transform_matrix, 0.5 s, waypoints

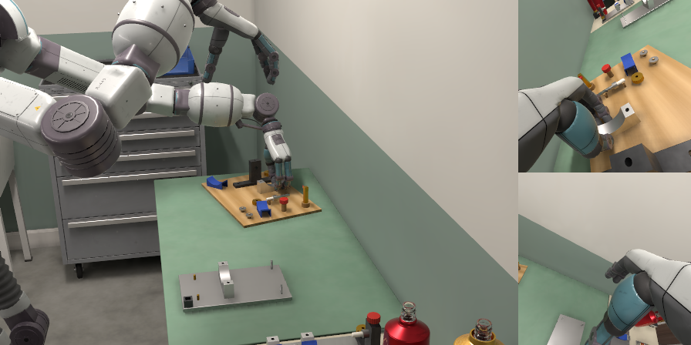R 700 -123 523, 0 0 -100, 100 0 0, 119, tips 21 -14 152, 30 130 154, 6 130 155. L 818 417 31, 1 1 -100, -44 90 0, 19, tips 21 -37 153, 33 -76 155, 9 -77 154. Camera 699 -1644 892, 3 93 -37, 100 -3 -2
right matrix: 0.001 1.000 -0.003 0.700 1.000 -0.001 0.002 -0.123 0.002 -0.003 -1.000 0.523; gripper: 0.119; thumb: 0.021 -0.014 0.152; index: 0.030 0.130 0.154; middle: 0.006 0.130 0.155
left matrix: -0.900 -0.437 0.008 0.818 -0.437 0.900 0.005 0.417 -0.009 0.001 -1.000 0.031; gripper: 0.019; thumb: 0.021 -0.037 0.153; index: 0.033 -0.076 0.155; middle: 0.009 -0.077 0.154

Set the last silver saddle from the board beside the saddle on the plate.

right matrix: 0.001 1.000 -0.003 0.700 1.000 -0.001 0.002 -0.122 0.002 -0.003 -1.000 0.523
left matrix: -0.844 -0.537 0.008 0.793 -0.537 0.844 0.005 0.353 -0.009 0.000 -1.000 0.083; gripper: 0.004; thumb: 0.023 -0.057 0.146; index: 0.032 -0.065 0.151; middle: 0.008 -0.068 0.150
